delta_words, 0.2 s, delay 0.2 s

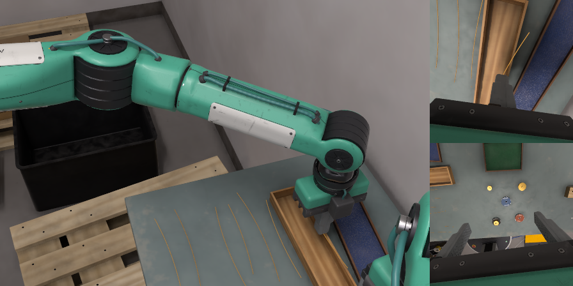R 192 545 231, 0 100 0, 39 0 -92, 110. L 189 746 550, 0 100 0, 94 0 33, 0. Camera 800, 0 70 71, 100 0 0

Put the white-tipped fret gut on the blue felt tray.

R right 0 tipaway 0 L left 2 up 1 tipaway 0 open 1
